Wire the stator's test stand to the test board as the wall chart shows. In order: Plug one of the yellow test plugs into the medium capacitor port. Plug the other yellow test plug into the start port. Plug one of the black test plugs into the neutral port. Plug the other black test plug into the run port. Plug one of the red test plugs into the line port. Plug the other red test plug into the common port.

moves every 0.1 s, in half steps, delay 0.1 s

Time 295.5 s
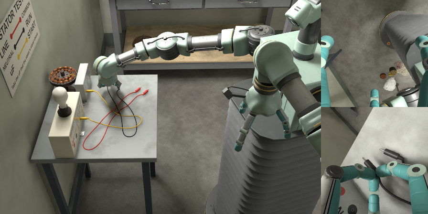C543 R433780594495582557508558419003t500493630i511505632m492504632e504712568 L560683422501600500472500596142t500582647i571459647m429459647e594653368

hold
hold
hold
R508496498m508496495
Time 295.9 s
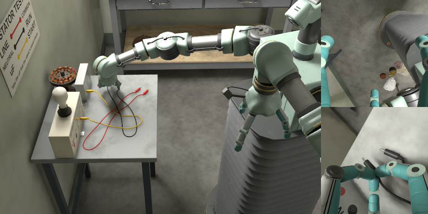C543 R433780594495582557508558419003t500493630i511504632m492504632e504712568 L559683422501600500472500596142t500582647i571459647m429459647e594653368

R510494498
hold
Ri492498495
hold
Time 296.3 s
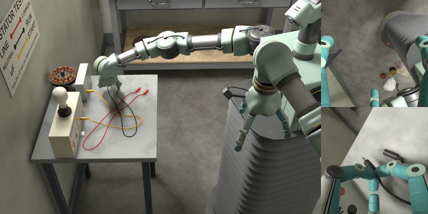C543 R434780594495582557508558419002t500493630i511504632m492503633e504712569 L559683422501600500472500596142t500582647i571459647m429459647e594653368

hold
R504482488500488502500
R503470472502476502500
R504454442504458506500
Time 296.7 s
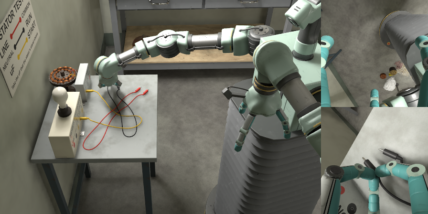C543 R433779592492581557511558419002t500493630i511504632m492503633e505710573 L559683422501600500472500596142t500582647i571459647m429459647e594653368

R505448414506448506500
R505452388506442508500
R504458372506442506500
R502468362506444506500
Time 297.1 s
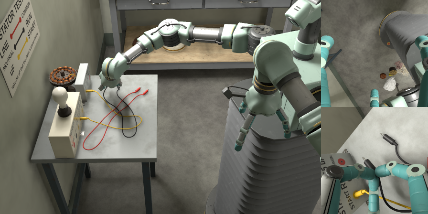C543 R433772577472579555532561428002t500493630i511504632m492503633e507703580 L560683422501600500472500596142t500582647i571459647m429459647e594653368

R502476358504446506500e487484470
R500482356504450506500
R500488356504450506500
R498492358506452506500
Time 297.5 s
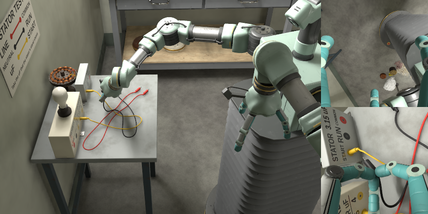C543 R432769555455576547548564441002t500493630i511504632m492503633e505701576 L559683422501600500472500596142t500582647i571459647m429459647e594653368

R494498358506450506500
R492502358504450506500
R488508360504448506500
R484512364504444508500
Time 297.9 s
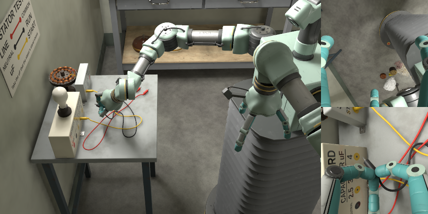C543 R430769532442574535560568458002t500493630i511504632m492503633e503703567 L559683422501600500472500596142t500582647i571459647m429459647e594653368

R478518371506440508500t500503499
R473522385506438508500
R467526405506438508500e497524462
R468526437506444508500i491497495
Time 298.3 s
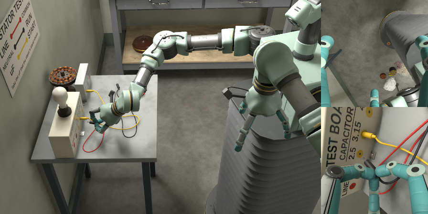C543 R425773512431570517568571481002t500493631i511504632m492504633e502707559 L560683422501600500472500596142t500582647i571459647m429459647e594653368

R471520463504454506500m509496494
R482512485502470504500
hold
Rt500503498
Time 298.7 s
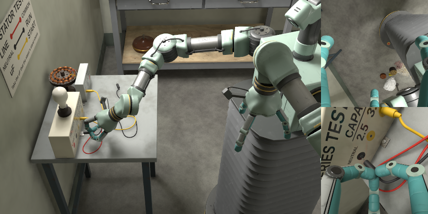C543 R421776507427568504568573497002t500493631i511504633m492504633e502709559 L559683422501600500472500596142t500582647i571459647m429459647e594653368

hold
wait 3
R502498502
R498498502
R498498504
